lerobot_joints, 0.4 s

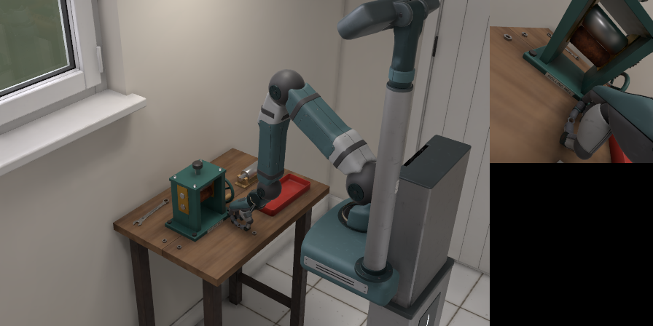R joints 8 53 124 -35 0, 519 -48 -5, 0 0 -100, 99 -14 0, 2, tips 18 34 106, 18 58 107, 7 44 64. Torso joints 658. Base. Camera -524 1267 1266, 52 -67 -52, -79 -62 0
{"j1.pos": 7.8, "j2.pos": 53.0, "j3.pos": 124.4, "j4.pos": -34.6, "j5.pos": 0.0, "grip.pos": 2, "thumb_x.pos": 17.9, "thumb_y.pos": 33.6, "thumb_z.pos": 106.3, "index_x.pos": 18.5, "index_y.pos": 57.6, "index_z.pos": 107.3, "middle_x.pos": 6.6, "middle_y.pos": 44.3, "middle_z.pos": 64.2, "t1.pos": 657.6, "forward.pos": 0.0, "left.pos": 0.0, "turn_left.pos": 0.0}

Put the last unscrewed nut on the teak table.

{"j1.pos": 7.8, "j2.pos": 53.1, "j3.pos": 124.3, "j4.pos": -34.4, "j5.pos": 0.0, "grip.pos": 10, "thumb_x.pos": 17.9, "thumb_y.pos": 29.1, "thumb_z.pos": 106.8, "index_x.pos": 18.5, "index_y.pos": 62.9, "index_z.pos": 107.3, "middle_x.pos": 6.7, "middle_y.pos": 44.3, "middle_z.pos": 64.1, "t1.pos": 657.6, "forward.pos": 0.0, "left.pos": 0.0, "turn_left.pos": 0.0}
